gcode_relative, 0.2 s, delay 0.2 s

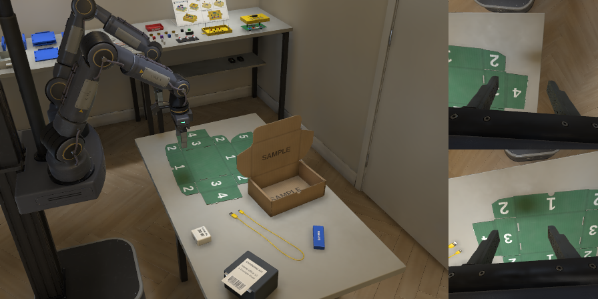R 468 -144 202, 0 4 -100, 1 100 4, 75. L 452 210 194, -1 -4 -100, 0 100 -4, 75. Base. Camera 194 -1553 1085, 25 80 -55, 95 -31 -2

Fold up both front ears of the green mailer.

T1 G91 G1 X2.5 Y-23.7 Z-38.4 A0.5 B0.3 C0.0 S75.0
T2 G91 G1 X10.3 Y-34.7 Z-34.5
